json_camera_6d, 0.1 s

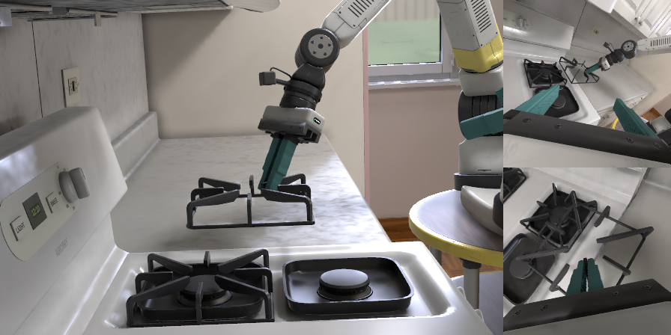R 31 32 1216, -34 92 -17, -69 -12 71, 6. L 312 -74 902, -65 24 72, 61 -41 68, 110. Camera 1307, -5 -98 -20
{"right": {"position": [0.031, 0.032, 1.216], "rotation": [-0.640, -0.362, -0.678, -0.690, -0.117, 0.714], "gripper": 0.006}, "left": {"position": [0.312, -0.074, 0.902], "rotation": [-0.461, -0.879, -0.120, 0.607, -0.411, 0.680], "gripper": 0.110}}

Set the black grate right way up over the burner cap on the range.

{"right": {"position": [0.064, 0.038, 1.175], "rotation": [-0.635, -0.369, -0.679, -0.695, -0.112, 0.710], "gripper": 0.000}, "left": {"position": [0.312, -0.074, 0.902], "rotation": [-0.460, -0.880, -0.119, 0.607, -0.410, 0.681], "gripper": 0.110}}
